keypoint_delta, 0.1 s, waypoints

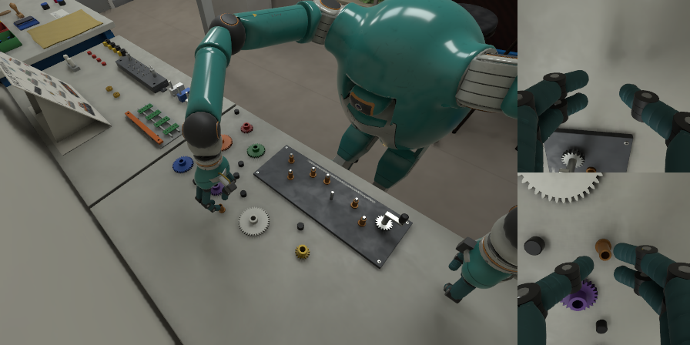R -164 588 368, -7 100 -7, -70 -10 -71, 17, tips 0 -18 146, 12 17 147, -12 17 146. L 324 568 149, 4 100 4, -70 6 -71, 27, tips 0 23 146, 12 -21 147, -12 -22 147. Base. Camera 639, -8 79 61, 99 10 0

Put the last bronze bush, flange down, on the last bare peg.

R500523500504500503497499496t500500500i500500500m500499500 L499500500501500500501500500t500500500i500499500m500499500 B500500500
